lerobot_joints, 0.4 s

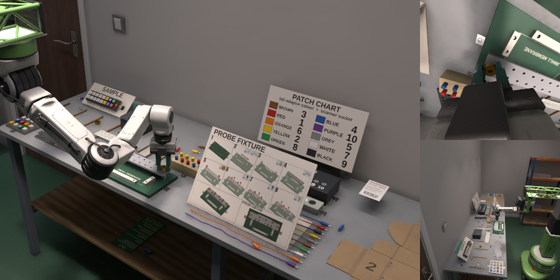R joints 91 59 -97 113 59 -96 169, 704 -278 70, 0 0 -100, -55 83 0, 27. Torso joints 473. Base. Camera -480 -1333 1079, 71 50 -49, 59 -81 3
{"j1.pos": 90.8, "j2.pos": 58.9, "j3.pos": -97.0, "j4.pos": 113.1, "j5.pos": 58.8, "j6.pos": -96.1, "j7.pos": 169.0, "grip.pos": 28, "t1.pos": 472.7, "forward.pos": 0.0, "left.pos": 0.0, "turn_left.pos": 0.0}

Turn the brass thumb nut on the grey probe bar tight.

{"j1.pos": 90.6, "j2.pos": 59.8, "j3.pos": -97.5, "j4.pos": 113.0, "j5.pos": 59.5, "j6.pos": -95.3, "j7.pos": 165.7, "grip.pos": 44, "t1.pos": 472.6, "forward.pos": 0.0, "left.pos": 0.0, "turn_left.pos": 0.0}
